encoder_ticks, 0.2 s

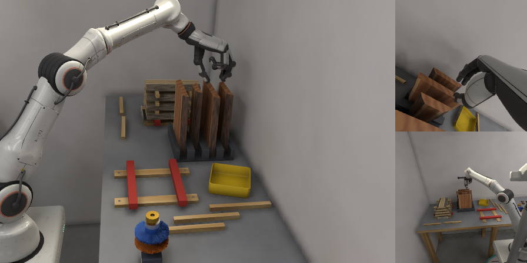R joints -38 28 48 -53 77 20, 714 384 307, 21 -1 -98, 98 0 21, 36, tips 21 37 176, 33 95 178, 9 95 178, -14 57 94, -30 55 84. Torso joints 357. Base. Camera 354 -918 741, 21 87 -44, 98 -20 8
1618,2370,2595,1446,2920,2274,36,21,37,176,33,95,178,9,95,178,-14,57,94,-30,55,84,357,0,0,2048

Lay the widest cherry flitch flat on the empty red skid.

1617,2351,2649,1453,2875,2312,36,21,38,176,33,95,178,9,95,178,-14,57,94,-30,55,84,357,0,0,2048
